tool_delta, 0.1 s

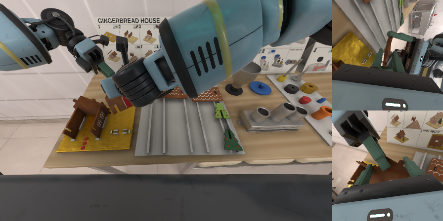R -160 251 302, -52 54 66, 81 7 59, 85. L -169 247 305, 69 59 -42, 39 -79 -46, 26. Base. Head 0 54. Camera 432, 0 81 59, 100 0 0

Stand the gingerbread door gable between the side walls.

R500500500500500500491 L500500502500500500474 B500500500
